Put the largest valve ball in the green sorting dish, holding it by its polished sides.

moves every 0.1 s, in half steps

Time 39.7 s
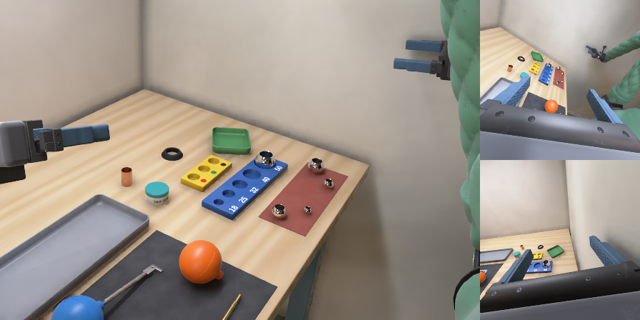C531 R595580505413515546545491589110e570498410 L453582391557524578580463453110e425631239

R503498500 L503498500
L512502511498498501500
L527506528493496505500
L541514549490496507500
L553520566487494509500
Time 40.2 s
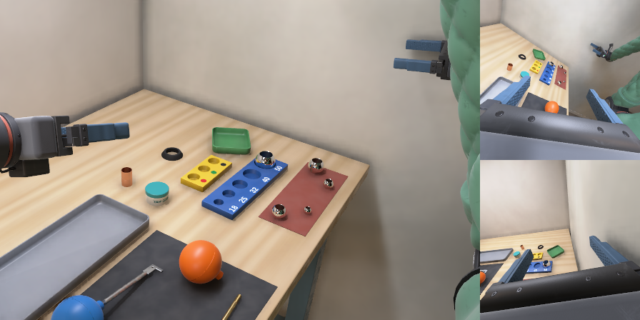C531 R595580505413515546545491589110e570498410 L460585398555530578582463457110e423628244

R504500502 L560524573486490512500
L564524575486490512500
L566526578484490511500e484444575
L566530581484490511500
L565528579485490513500
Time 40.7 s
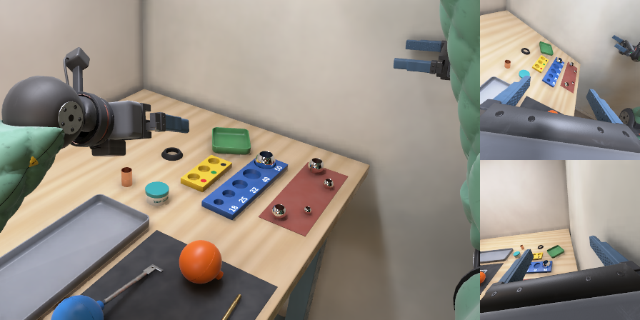C531 R595580505413515546545491589110e570498410 L476593419544547577589467469110e419614263

L564528578484490511500
L568530580484490511500
L566532578485490513500
L565532579485490513500e511436607
L561530577484488511500e517440608
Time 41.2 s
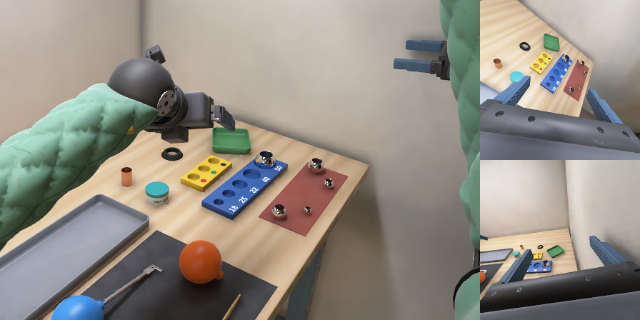C531 R595580505413515546545491589110e570498410 L493602441531562572595474482110e420597289

L563530576484488511500e522446612
L560532575484490511500
L560534575485490513500
L560536575485490513500
L556536573484490511500
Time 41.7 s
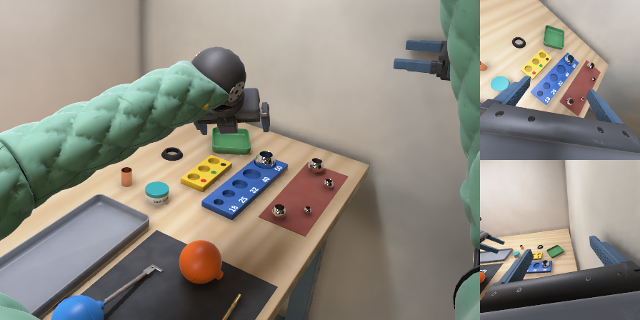C531 R595580505413515546545491589110e570498410 L510612462517575564598483495110e429583320

L556536573484490511500e552468613
L555538572486490512500e557472609
R501496494 L556540573486490512500e562478610
L550544572485490510500e565488608
L547546572484492511500
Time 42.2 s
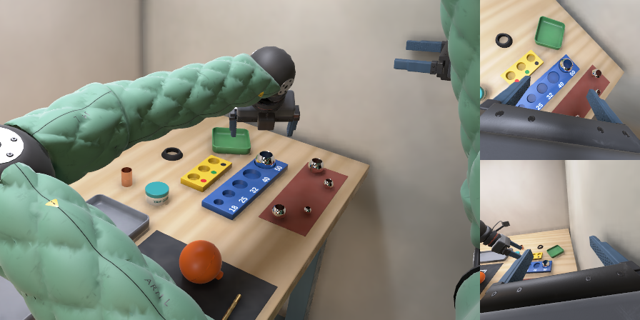C531 R596580505413515546545491589110e570498410 L523623480504584554600492504110e446575350

L541550566486492512500
L535552561488492511500
L524548549493494507500
L514540534
L504526519
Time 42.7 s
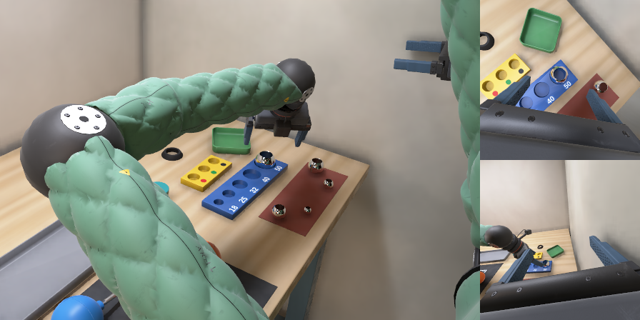C531 R596580505413515546545491589110e569498409 L531637496495589546599500510110e460577369

L501514509
hold
hold
hold
L500498497
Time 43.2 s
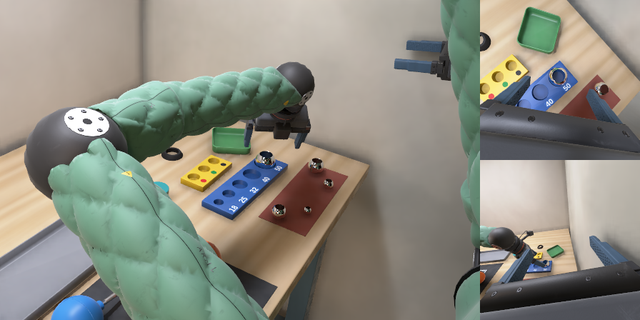C531 R596580505413515546545491589110e570498409 L532639497495589546599500510110e461578370

hold
hold
hold
L501494494
L501492494
hold
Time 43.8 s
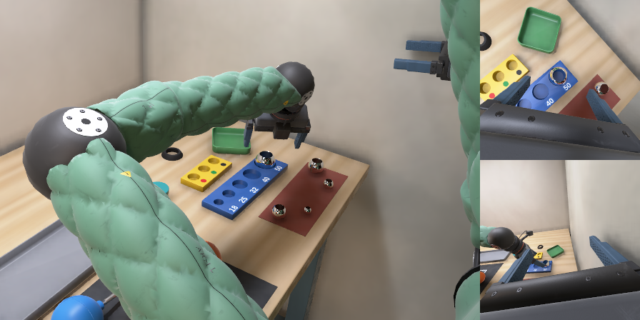C531 R595580505413515546545491589110e569498409 L531639497495589546599500510110e460578370

L500496497
hold
L499500498500500500487
L498514504
L496530512500500500479
L495546521
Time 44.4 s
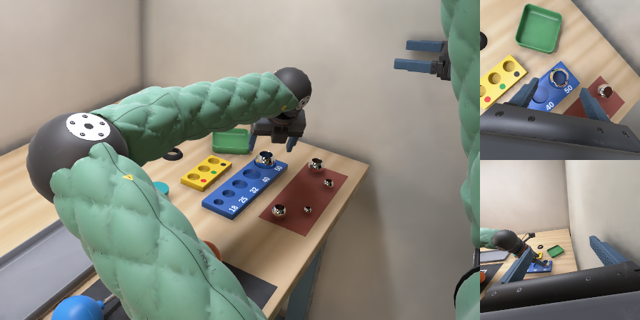C531 R595580505413515546545491589110e569498409 L531644499495589546599500510081e461580371

L494552526500500500491
L496546522
L499534516
L499520508
L500510503e506510508
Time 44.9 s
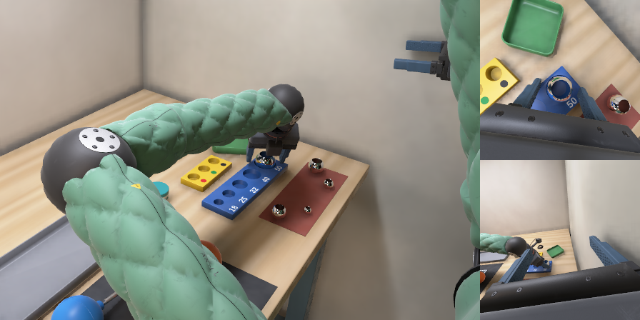C531 R595580505413515546545491589110e569498409 L530654504495589546599500510072e462588376

L500502500e505508507
Le502512506
hold
L500498497500500500460
L500498497500500500460
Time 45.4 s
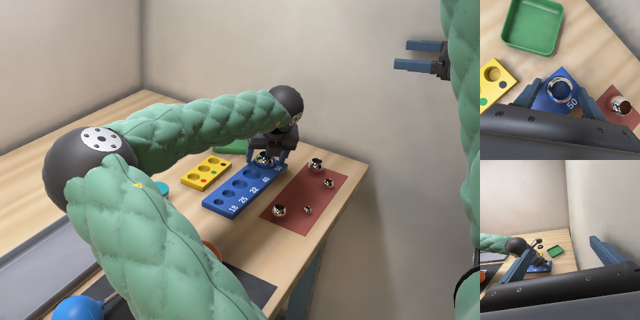C531 R595580505413515546545491589110e569498409 L530655505495589546599500510072e463588376

L500496497500500500460
L502496496500500500460
L500496497500500500490
L500496497502500499490
L500496497502500499490
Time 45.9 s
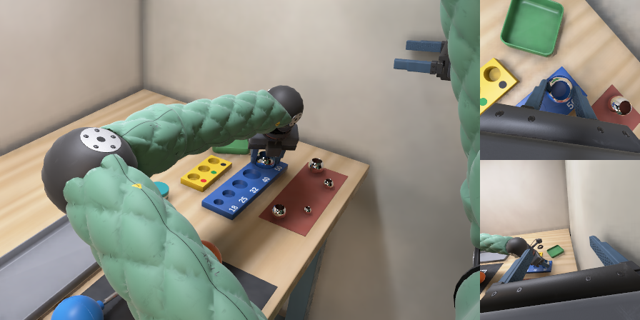C531 R595580505413515546545491589110e569498409 L530655505495589546599500510049e462588376

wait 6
L503496498
hold
hold
hold
L500484497
L499472498
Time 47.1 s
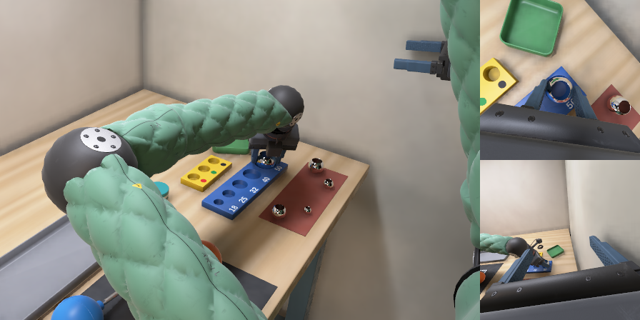C531 R595580505413515546545491589110e569498409 L530654505496589546599500510049e463587376

L492454506500498500500
L486442515500496500500
L473436531500496500500
L460442547501496502500
L449458560503494500500
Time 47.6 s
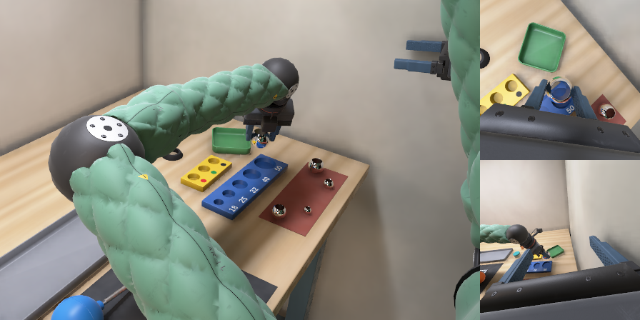C531 R596580505413515546545491589110e569498409 L524641512494589545599500513049e465583377

L445476565503494500500
L446494562503494500500
L453508555
L463516541501498502500
L473520528501498502500
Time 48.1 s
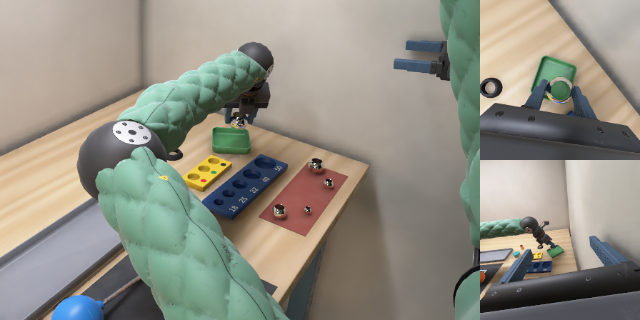C531 R595580505413515546545491589110e569498409 L511641528492589545599500517049e472589384

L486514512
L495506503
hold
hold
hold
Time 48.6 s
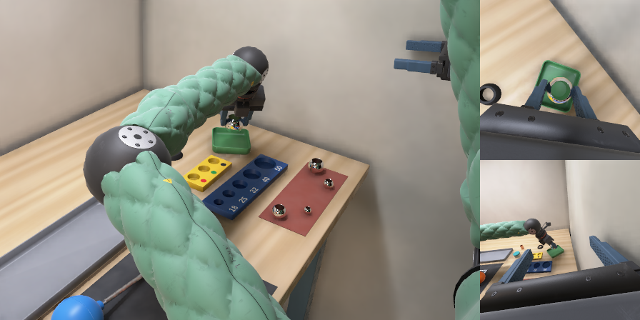C531 R595580505413515546545491589110e569498409 L509644531492588546598500518049e472591385

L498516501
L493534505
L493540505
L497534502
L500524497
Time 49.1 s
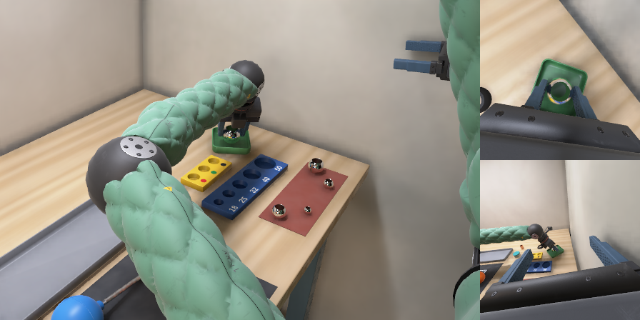C531 R595580505413515546545491589110e569498409 L508653532492588546598500518049e472596387

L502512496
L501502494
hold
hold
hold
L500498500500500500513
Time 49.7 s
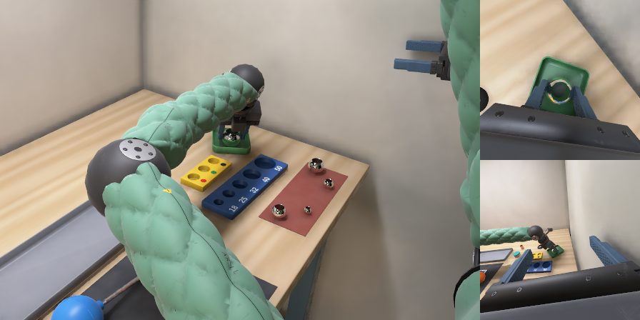C531 R595580505413515546545491589110e569498409 L508655532492588546598500518049e472597387

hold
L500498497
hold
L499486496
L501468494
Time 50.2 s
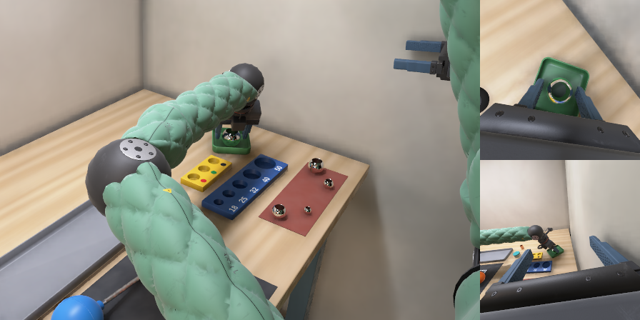C531 R595580505413515546545491589110e569498409 L508654532492588546598500518062e472597387

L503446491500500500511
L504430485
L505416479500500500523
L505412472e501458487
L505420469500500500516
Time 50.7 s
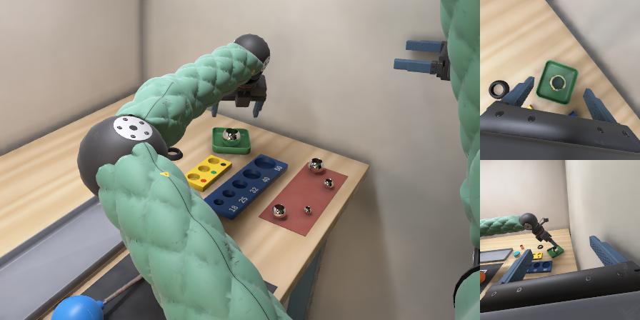C531 R595580505413515546545491589110e569498409 L509637528492589546598500518096e471586383

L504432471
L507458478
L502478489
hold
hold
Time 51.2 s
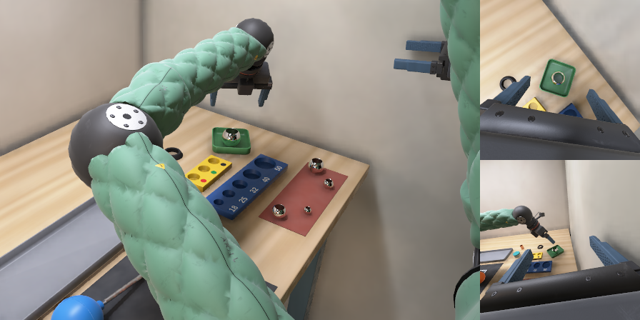C531 R595580505413515546545491589110e569498409 L509627524492589546598500518110e470581380

hold
hold
hold
hold
hold
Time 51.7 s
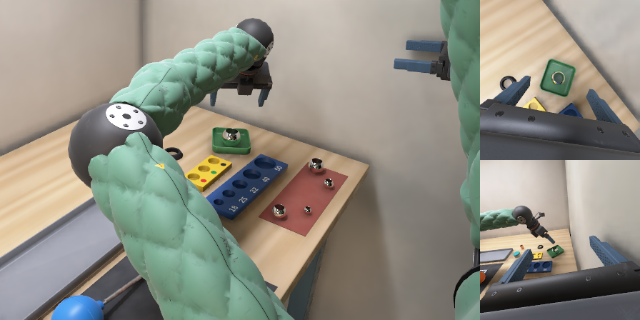C531 R595580505413515546545491589110e569498409 L509627524492589546598500518110e470581380

hold
hold
hold
hold
hold
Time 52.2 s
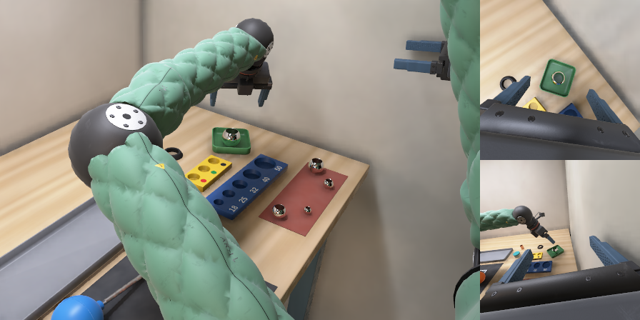C531 R595580505413515546545491589110e569498409 L509627524492589546598500518110e470581380

done
